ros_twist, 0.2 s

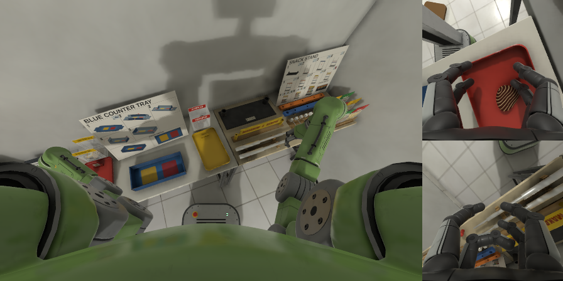R 429 -398 160, 0 0 -100, 26 97 0, 26, tips 18 -21 146, 18 22 146, -18 17 145, -18 22 97. L 205 565 35, -42 -16 -89, 4 98 -19, 72, tips 18 44 147, 18 -44 147, -18 -44 147, -18 44 147. Base. Head 0 62. Camera 97 1 813, 47 0 -88, 0 -100 0

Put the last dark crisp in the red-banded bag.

right_twist: {linear: {x: 0.000, y: 0.000, z: 0.000}, angular: {x: 0.00, y: 0.00, z: 0.00}}
right_gripper: {position: 0.027}
right_thumb: {thumb_x: 0.000, thumb_y: 0.000, thumb_z: 0.000}
right_index: {index_x: 0.000, index_y: 0.000, index_z: 0.000}
right_middle: {middle_x: 0.000, middle_y: 0.000, middle_z: 0.000}
right_ring: {ring_x: 0.000, ring_y: 0.000, ring_z: 0.000}
left_twist: {linear: {x: 0.010, y: 0.002, z: 0.048}, angular: {x: 0.00, y: -0.01, z: -0.02}}
left_gripper: {position: 0.072}
left_thumb: {thumb_x: 0.000, thumb_y: 0.000, thumb_z: 0.000}
left_index: {index_x: 0.000, index_y: 0.000, index_z: 0.000}
left_middle: {middle_x: 0.000, middle_y: 0.000, middle_z: 0.000}
left_ring: {ring_x: 0.000, ring_y: 0.000, ring_z: 0.000}
cmd_vel: {linear: {x: 0.000, y: 0.000}, angular: {z: 0.00}}
head: {pan: 0.00, tilt: 0.00}
